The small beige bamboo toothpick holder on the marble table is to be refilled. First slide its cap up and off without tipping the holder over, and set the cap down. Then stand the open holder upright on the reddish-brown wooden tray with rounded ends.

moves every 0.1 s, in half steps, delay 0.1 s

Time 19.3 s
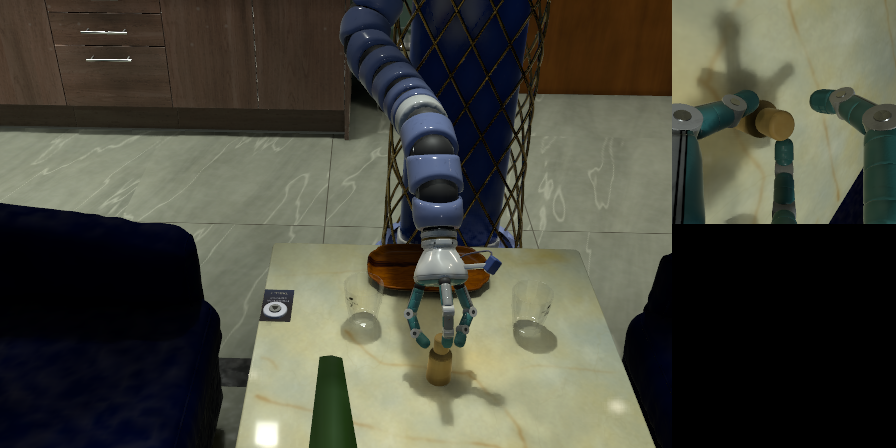C534 R545711481503572431415466461048t500468647i528516646m472516647e541665597

hold
hold
R502496502
Rt500504500i496498500m503498500
R500498500t500504499i496498499m504497499
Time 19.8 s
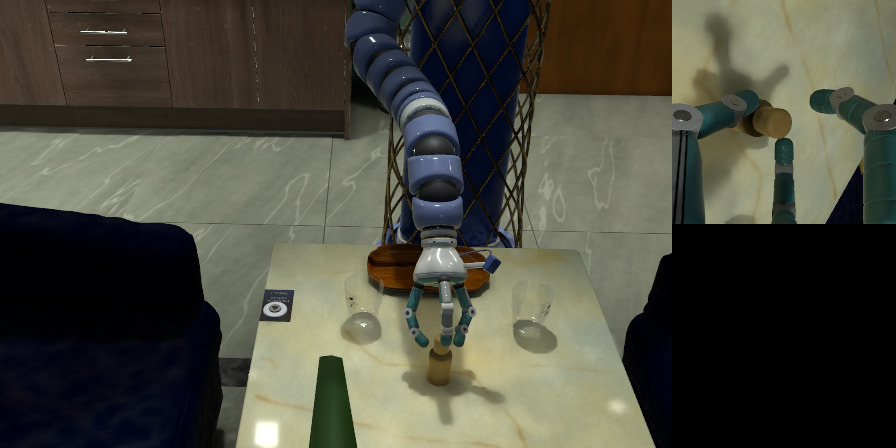C534 R544711482502571429415465462048t500468647i528516646m472516647e542666598

R500498496t500504500i497498500m504498500e503506494
Rt500505500i492495500m508495500
Rm503498501
Rt500505500i496498500m504498500
Rt500505500i497498500m503498500
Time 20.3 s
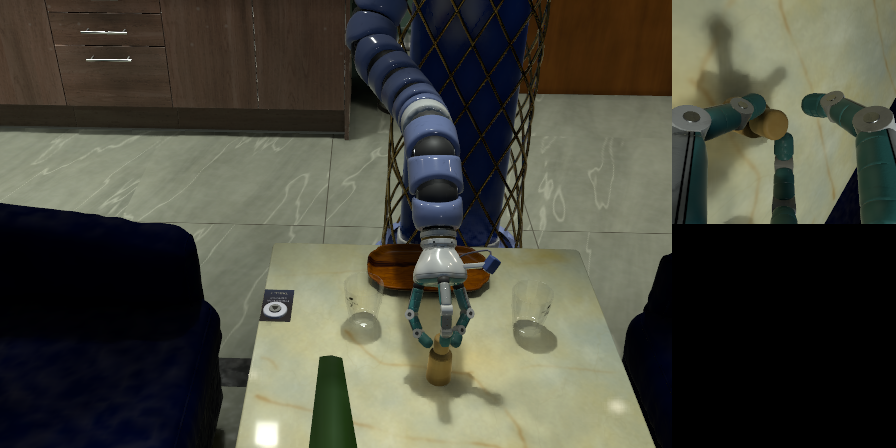C534 R544711481502571429414465462032t500475646i520512646m479512647e543666597

Rt500502499i498499499m504498498
Rt500502499i496498499m505497498
Rt500503499i496498499m506496498
Rt500504499m504497499e508508499
hold
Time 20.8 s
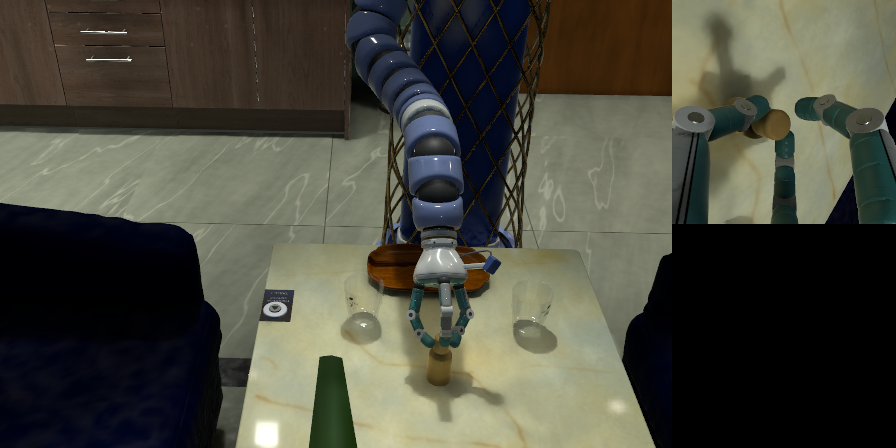C534 R544711481502571429415465462025t500477646i515509645m483511646e543667597

R502496502m502496499e514512497
R502490500e513508495
R500484500e512506497
R500476500e512500497
R504472502e515498495
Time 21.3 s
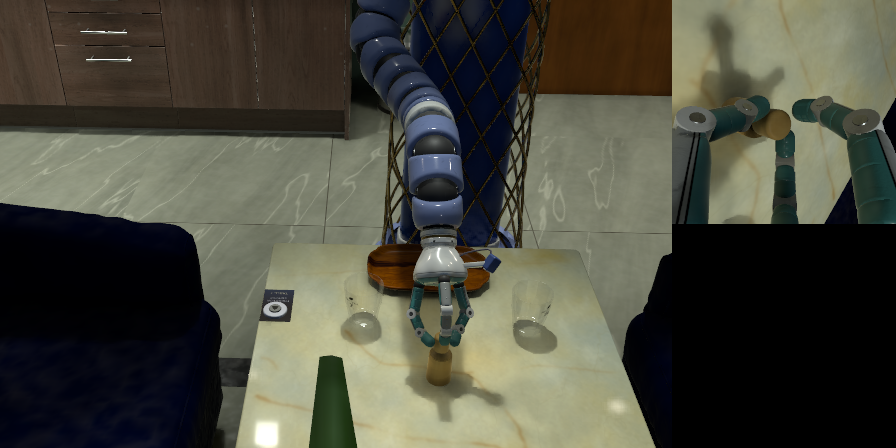C534 R544710481502571429414465462024t500478646i514508645m482511647e546668597

R504464502e517496494
R502464502e515496493
R502472500m502495499e511500491
Re504498498
hold
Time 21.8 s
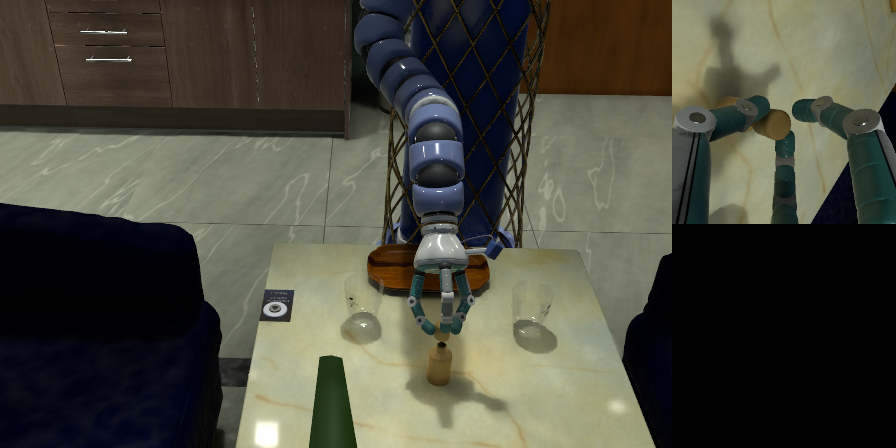C534 R544703481502571429415465462024t500478646i514508645m482511647e549667596

hold
R502498502
R504498504
R508498519e525518510
R516500538e548530525
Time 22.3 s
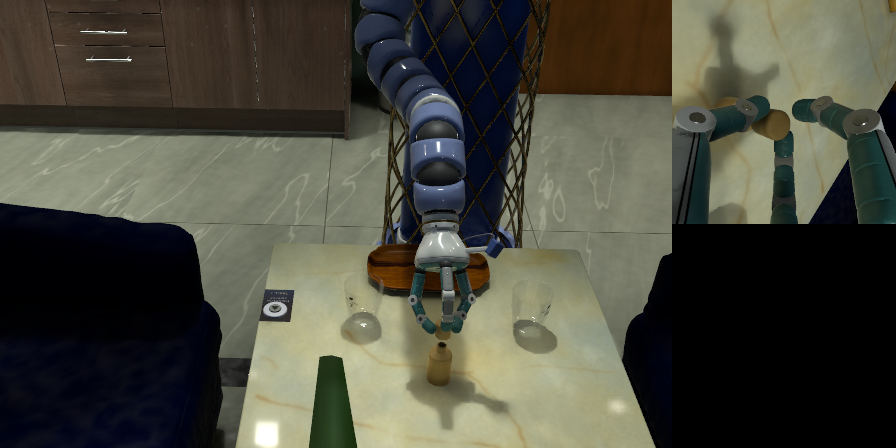C534 R544703481502571429415464462024t500478646i514508645m481511647e549667596

R526502563
R531508577498500502500
R532540580
R528570567
R516590542
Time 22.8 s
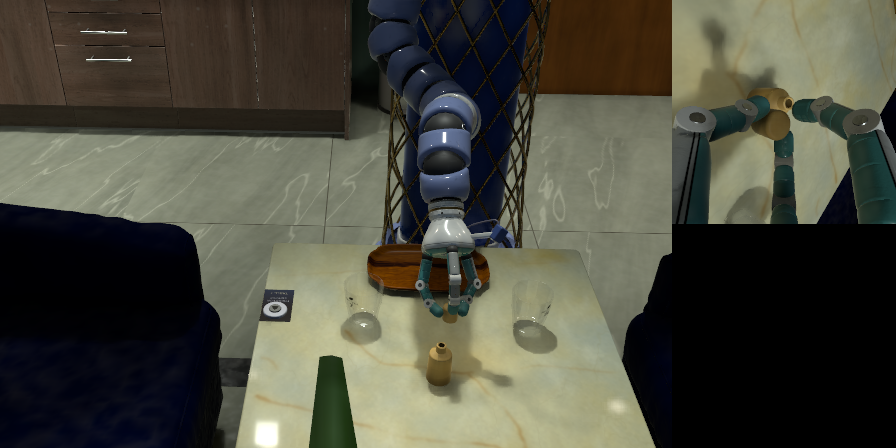C534 R549707496503570429415465462024t500478646i514508645m481511647e566677609

R510592519
R503578506
R502562504
R502540502
R500526502500500500500t500502499m503496498
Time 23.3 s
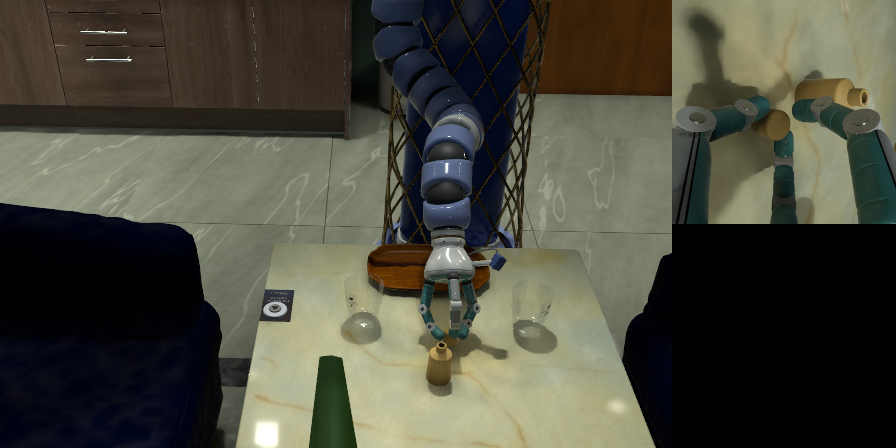C534 R551725499502571429415464462024t500478646i514508645m481511647e566685613

R500512500t500501500m501499500
Rt500499500i501501500m499501500
Rt500497500i503502500m496501500
Rt500495500i505503500m495502500
hold
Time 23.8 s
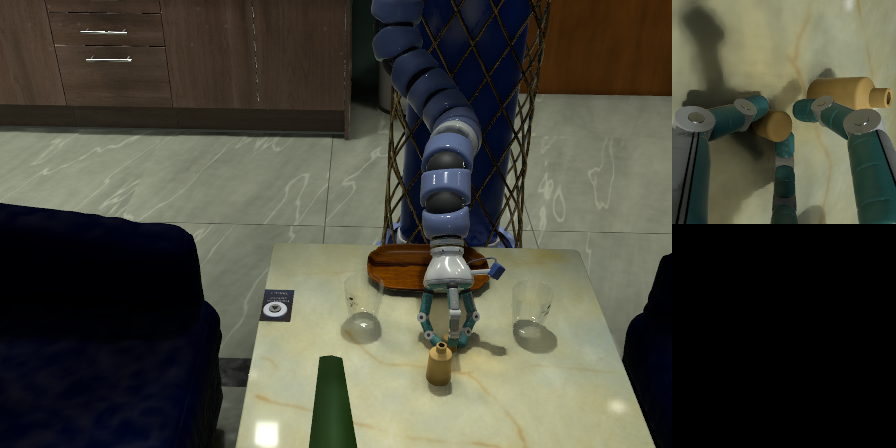C534 R551728499502571429415464462027t500476647i515509645m480512647e565687613

Rt500498500i505503501m497502500
Ri504502501m499501500
R502496502i504502501
R501480506
R501456508t500495500i507504501m495503500
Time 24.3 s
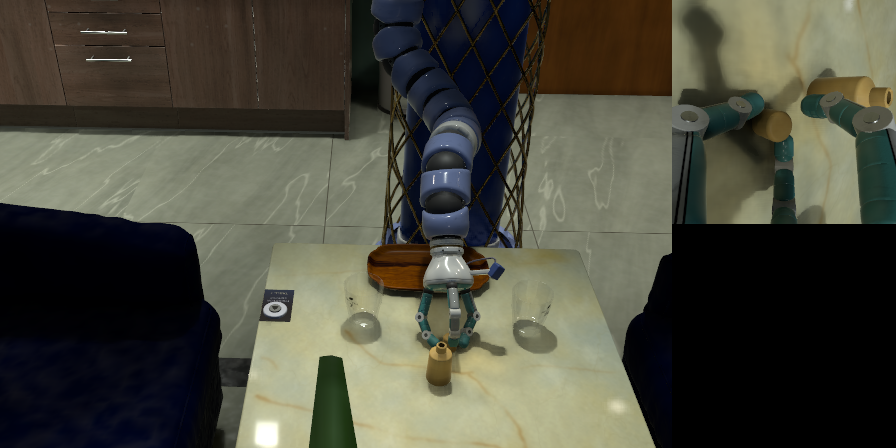C534 R551728499502571429415464462037t500473647i522513646m476514647e565687614

R501428506t500488500i511507501m490506500
R498408500i510506500
R489404489
R476410478502500500500e478440460
R467432471504500498500
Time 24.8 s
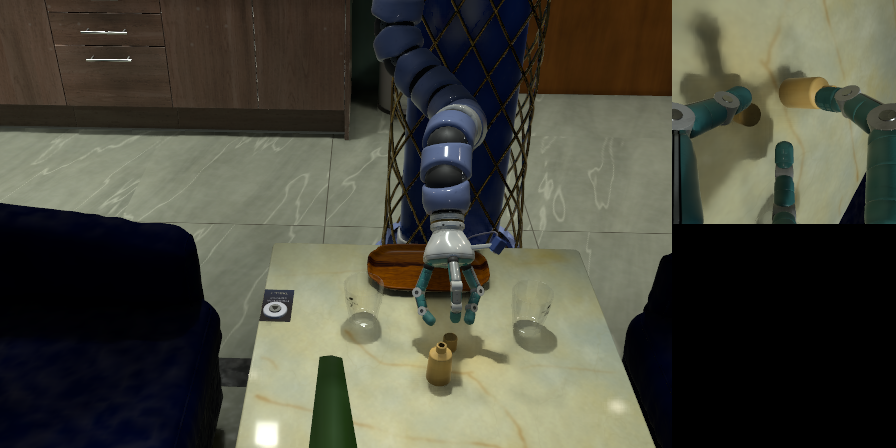C534 R550713499502570429415464462060t500461647i532519647m467519647e567680611

R465454472504500498500
R474478481
hold
R500496500
hold
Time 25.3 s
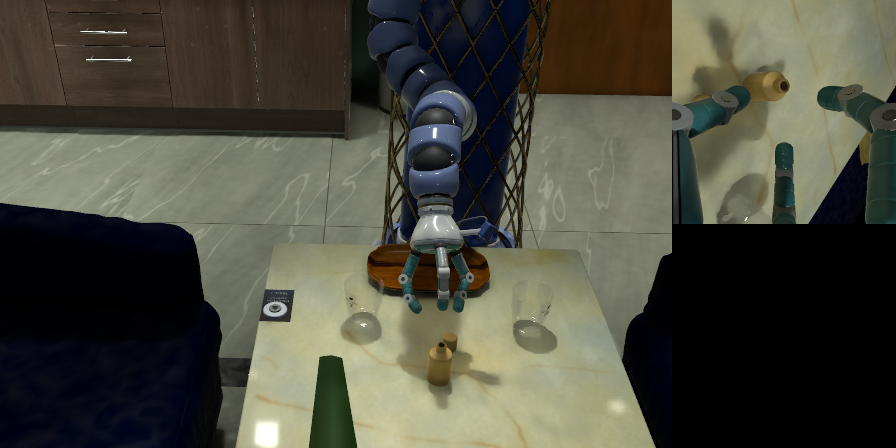C534 R543704494502572431415465461062t500461647i533520646m466520647e560672604

hold
R503512490
R504528480
R505542466
R504548458
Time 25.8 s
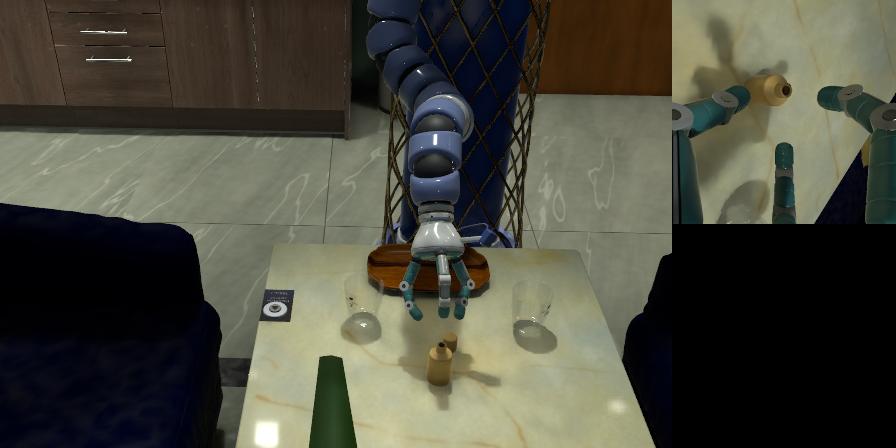C534 R544708491502572431414466461062t500461647i533520646m466520647e557674602

R504550456
R500548458
R501542466
R499532474
R498516484
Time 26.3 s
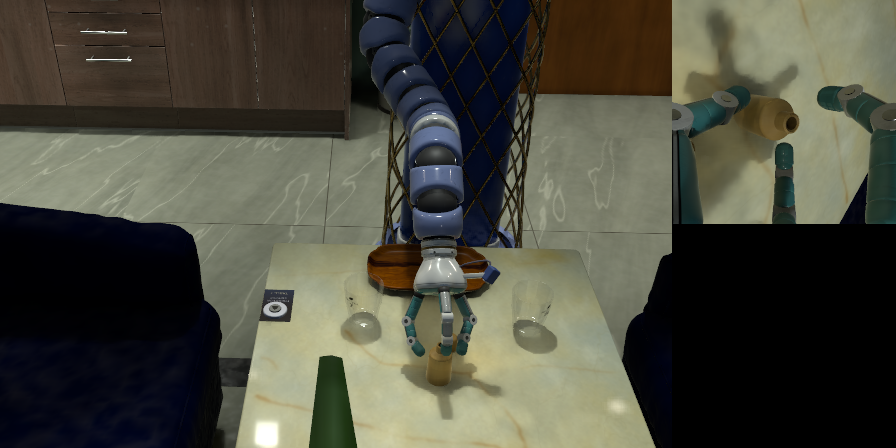C534 R545719481502572431415466461062t500461647i533520646m466520647e549677596

hold
R502500500
Rt500506500i495497500m506496499
Rt500512500i490494500m511493499
Rt500512500i490494500m511493500
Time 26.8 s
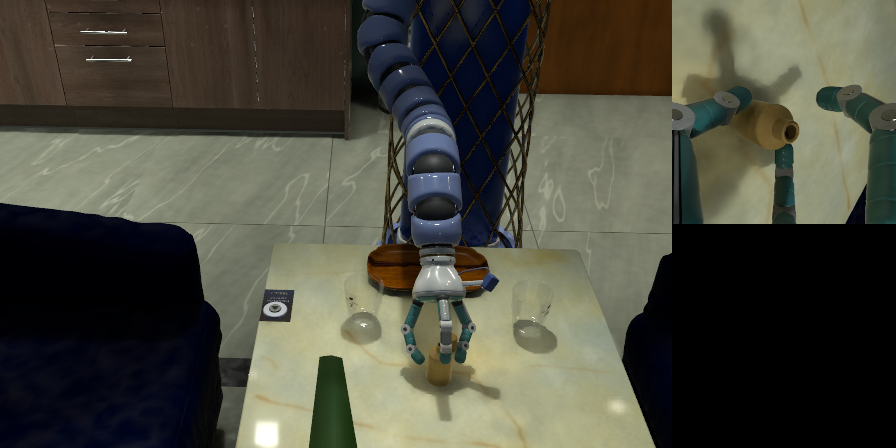C534 R544720480502572431414466461052t500466647i529517646m471517647e547677595

Rt500502500i498499500m502499500
Rt500504498i496497498m506496498
Ri496497498m506495497
Rt500507498i494496498m507494497
hold
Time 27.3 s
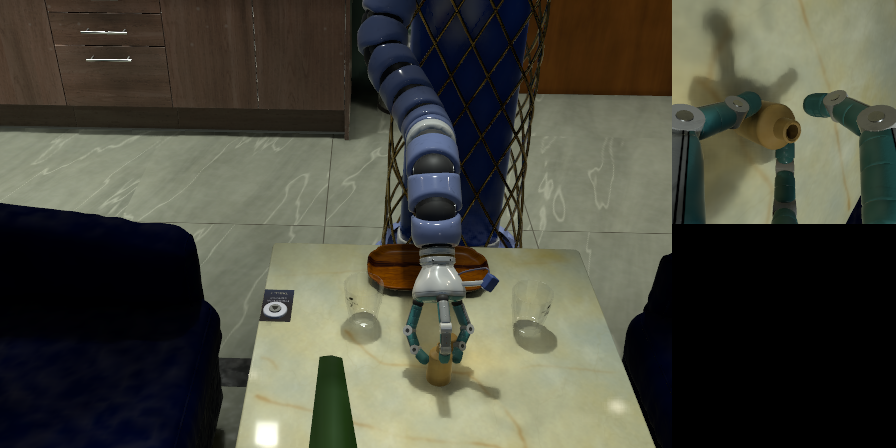C534 R544720480503572431414466461040t500470646i522513645m476515646e547677596

hold
hold
Rm505493498
hold
R502496500
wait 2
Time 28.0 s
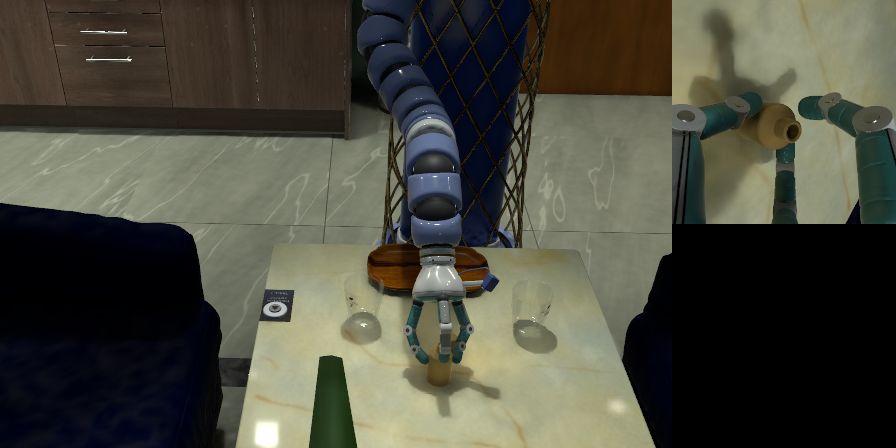C534 R544720480503572431415466461037t500471646i519511644m476516646e547677595

hold
R504478504
R503458508
R504434522
R502424540498504502500
R502438564500506502500t500505499i499499500m505494498e566486547
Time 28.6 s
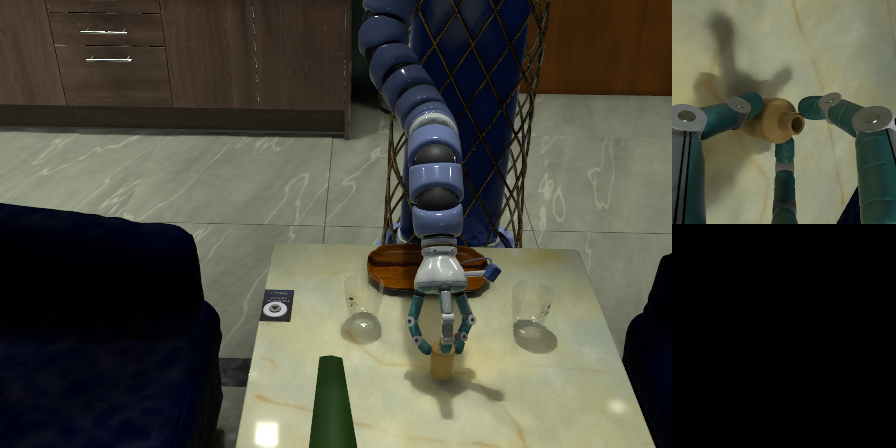C534 R545712483503572430415466461034t500473646i519511644m477513646e552674598

R506458585500508502500
R506482601502510502500
R503494611502512502500i499500500
R505500617502512502500
R505500619502514502500
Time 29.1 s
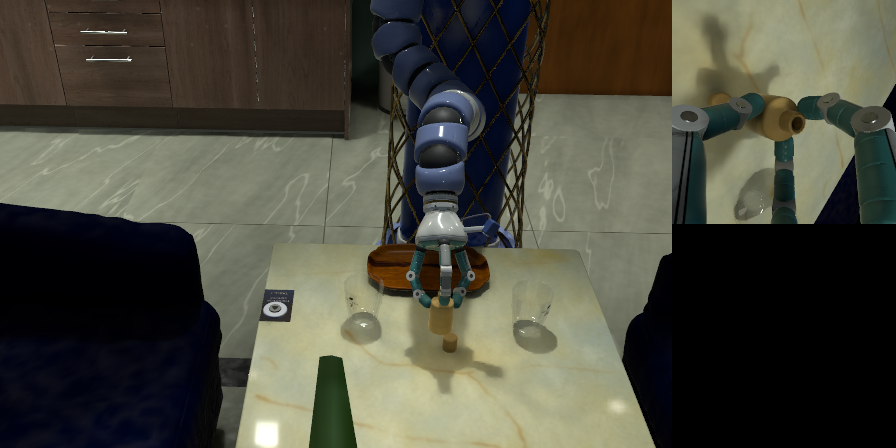C534 R545705503499571430412466466034t500473646i519510644m478513646e571675614

R506502623502514502500e586500589
R504500623502514502500
R504502623502514502500
R504502621502512502500
R505508615502512504500
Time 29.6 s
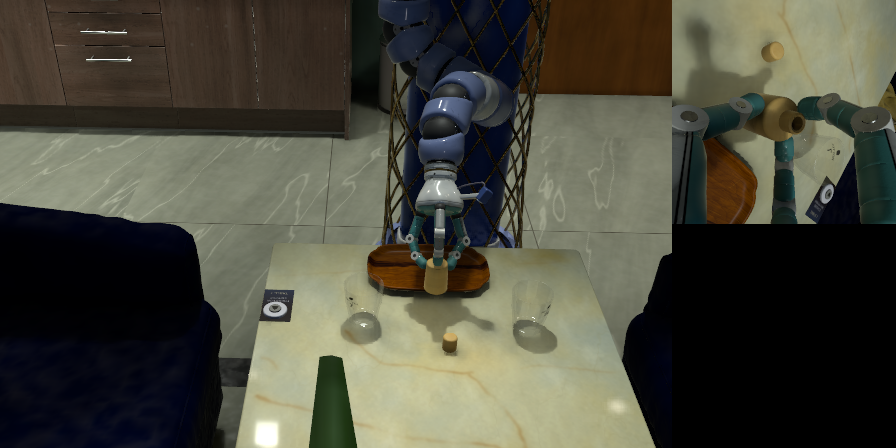C534 R546705529494571430410466473034t500473646i518511644m478513646e585675631

R504518607502510504500e528542585
R503530591502508502500e513552578
R504534567502506502500
R502530542
R502518522t500504499m503495499
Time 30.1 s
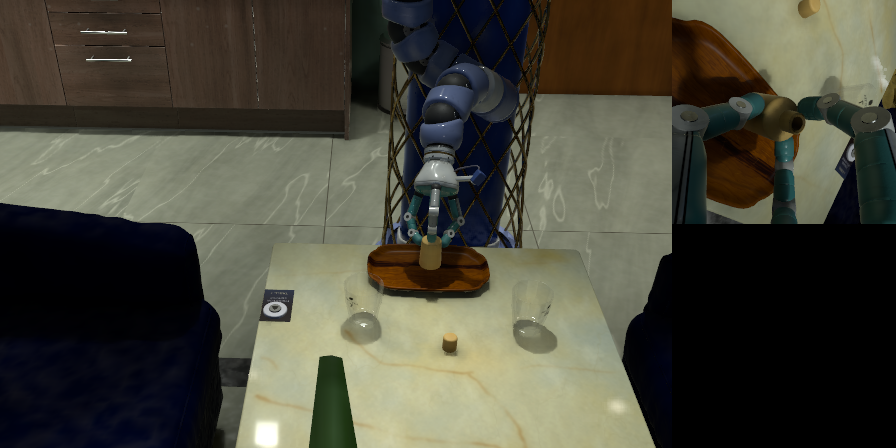C534 R546711552489571431409465479034t500473646i518511644m478513646e592683651

Rt500503499i502501501m501496499
hold
hold
Rm503497499
hold
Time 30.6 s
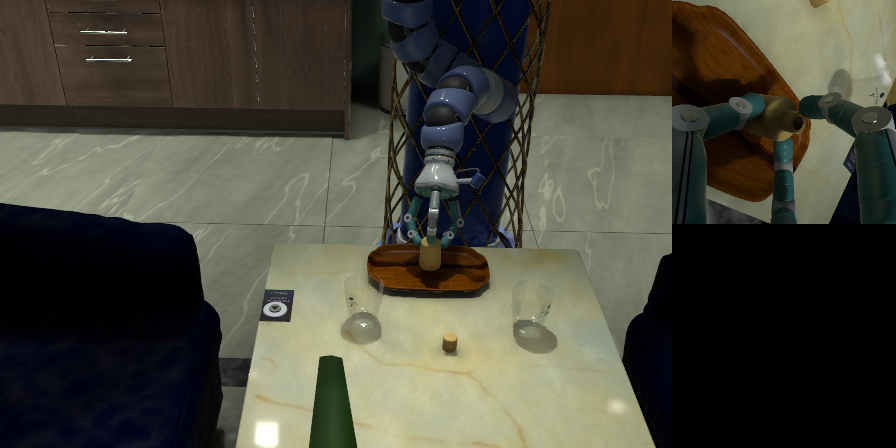C534 R546712554488572431409465479036t500473646i520511645m476513646e592684652

R500500502
hold
hold
R500498502
hold
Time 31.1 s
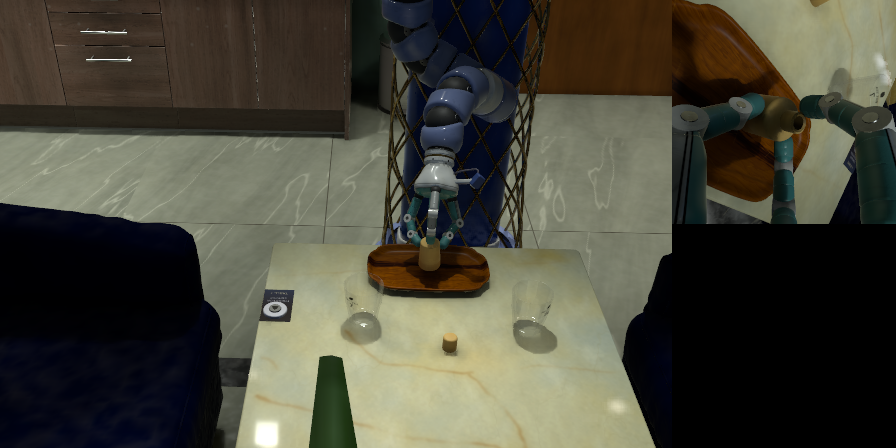C534 R546713554488572431409465479036t500473646i520512645m476513646e592684652

hold
R504506504496500504500
R505514507493500509500
R507518507491500511500
R510518505491500511500
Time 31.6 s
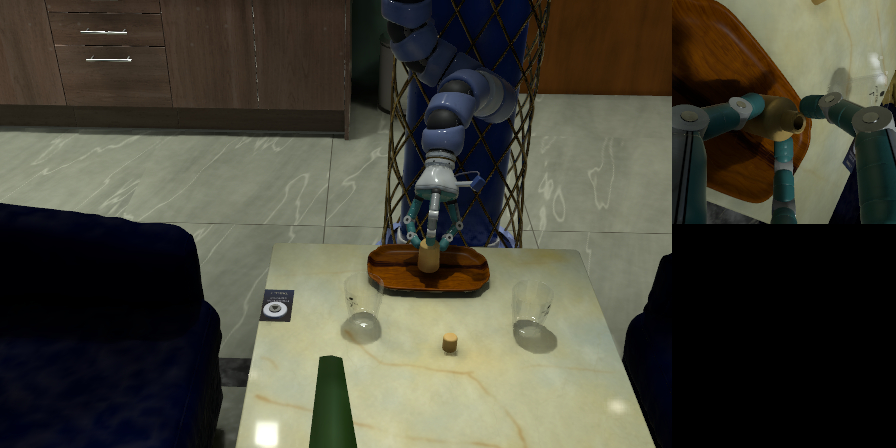C534 R546714554486570430410461480036t500473646i520512645m476513646e592686655

R508518505
R506518505496500504500t500502500m503497499
R504514504t500501500m501499500
Rt500499500i501501500m499501500
Rt500496500i503502500m497501500
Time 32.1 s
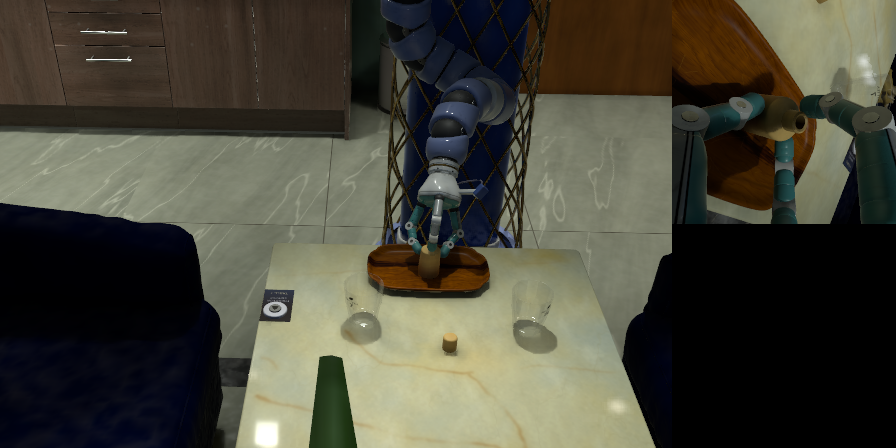C534 R547718555483566427411457481037t500473647i521512646m476514647e593689661

Rt500494500i504503500m495502500
Rt500490500i510506501m491505500
Ri509505501m493504500
Ri507504501
Ri504502500
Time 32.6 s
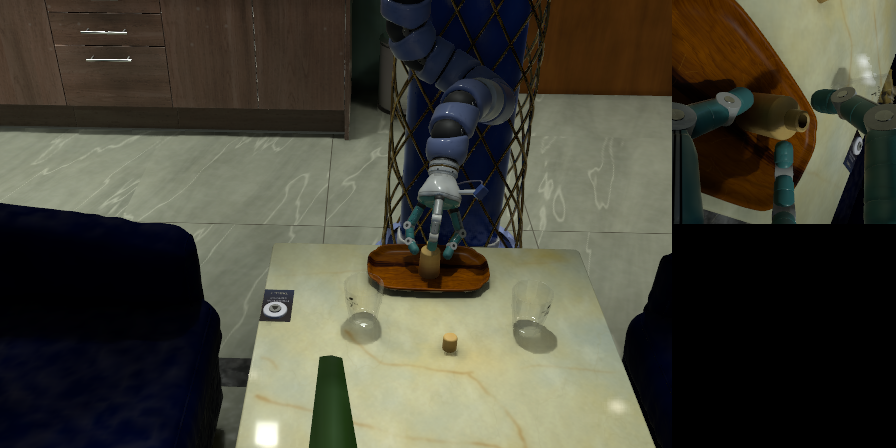C534 R547718555483566427411457482058t500462647i531518646m468518647e593690661

hold
hold
hold
R502480500t500492500i507504500m493504500
R502458500
R500430496
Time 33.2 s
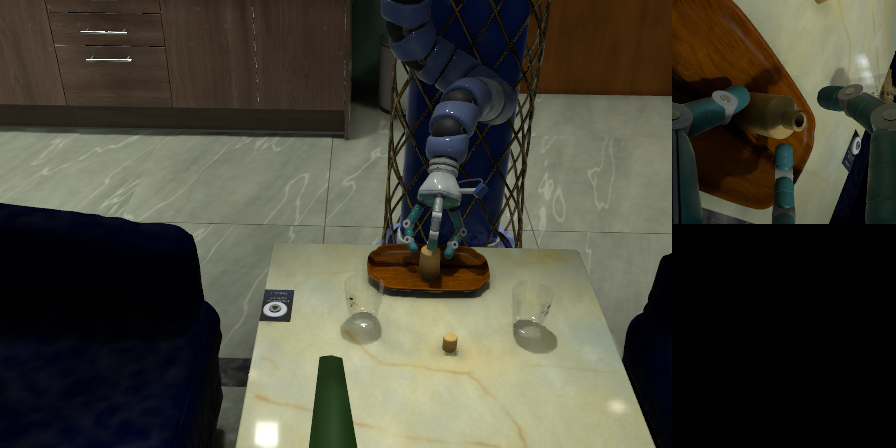C534 R547715555483566427412457482070t500456647i537521646m463521647e593688660

R501414492i503502500
R496400480
R495400469
R493412467
R497430470e499458444
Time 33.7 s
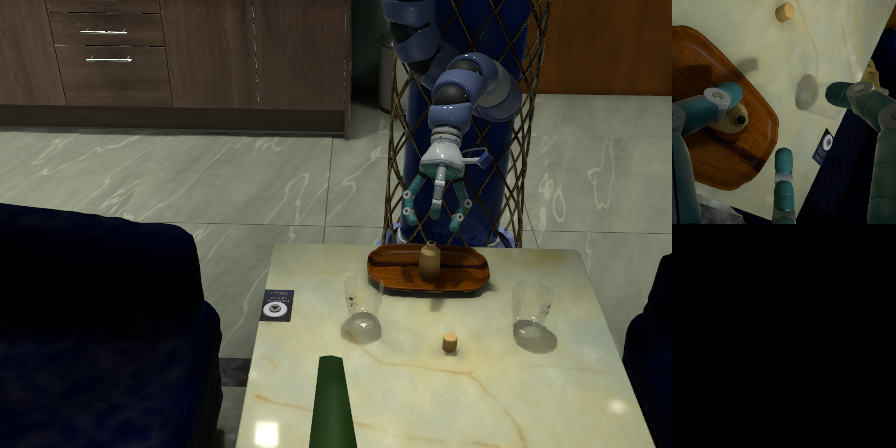C534 R546695550483566427412457482076t500454646i539523646m460523647e594680647

R498458484
hold
R500494500
hold
hold
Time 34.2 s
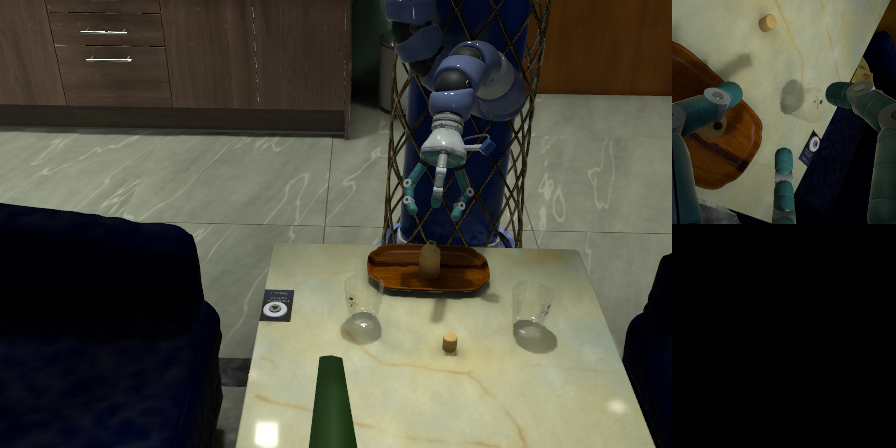C534 R546690547483566427412457481076t500454646i539523646m460523647e594676643

hold
hold
hold
hold
hold
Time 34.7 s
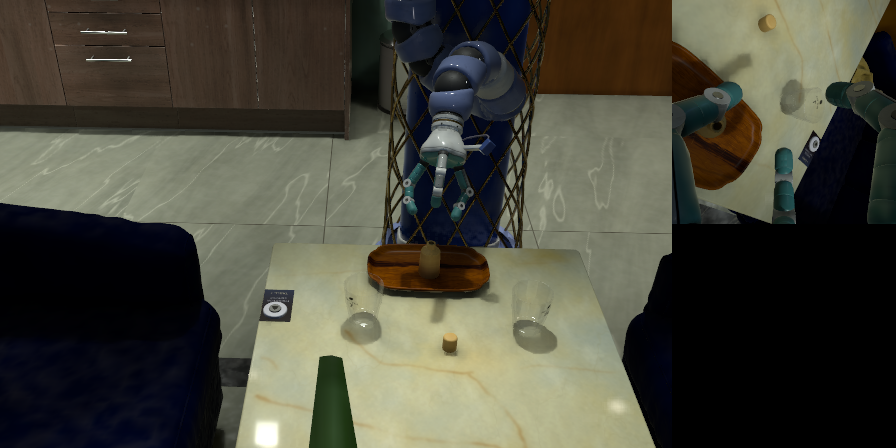C534 R546690547483566427412457482076t500454646i539523646m460523647e594676643

done
